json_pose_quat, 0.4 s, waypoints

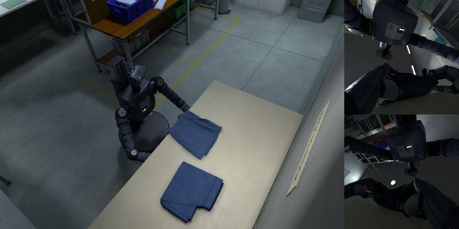R 480 -66 670, 16 77 62, -97 0 25, 3, tips 16 43 121, 20 60 124, 4 61 123, -12 60 122, -27 62 109. L 467 29 691, 18 -82 55, 95 0 -31, 0, tips 15 -45 121, 19 -61 126, 3 -59 126, -13 -53 122, -27 -54 109. Base. Camera 1153 -858 2147, -42 48 -77, 80 59 -7
{"right": {"position": [0.480, -0.066, 0.670], "rotation": [0.597, -0.215, 0.379, 0.674], "gripper": 0.003, "thumb": [0.016, 0.043, 0.121], "index": [0.020, 0.060, 0.124], "middle": [0.004, 0.061, 0.123], "ring": [-0.012, 0.060, 0.122], "little": [-0.027, 0.062, 0.109]}, "left": {"position": [0.467, 0.029, 0.691], "rotation": [0.567, 0.224, 0.421, -0.672], "gripper": 0.000, "thumb": [0.015, -0.045, 0.121], "index": [0.019, -0.061, 0.126], "middle": [0.003, -0.059, 0.126], "ring": [-0.013, -0.053, 0.122], "little": [-0.027, -0.054, 0.109]}, "base": [0.000, 0.000, 0.000]}

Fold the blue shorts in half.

{"right": {"position": [0.480, -0.066, 0.669], "gripper": 0.000, "thumb": [0.018, 0.063, 0.111], "index": [0.020, 0.045, 0.118], "middle": [0.004, 0.055, 0.121], "ring": [-0.012, 0.056, 0.122], "little": [-0.027, 0.058, 0.109]}, "left": {"thumb": [0.019, -0.067, 0.110], "index": [0.020, -0.041, 0.118], "middle": [0.004, -0.049, 0.121], "ring": [-0.013, -0.052, 0.122]}}
